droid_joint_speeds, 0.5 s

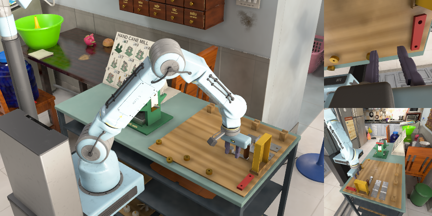R joints 55 34 18 108 -29 47 -40, 421 -327 96, 0 0 -100, 0 -100 0, 31. Torso joints 544. Base. Camera -562 -864 955, 64 57 -52, 65 -76 -3

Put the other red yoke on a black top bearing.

[0.18, 0.27, -0.06, -0.30, -0.04, 0.04, -0.27, 0.56, 0.000, 0.000, 0.000, 0.000]
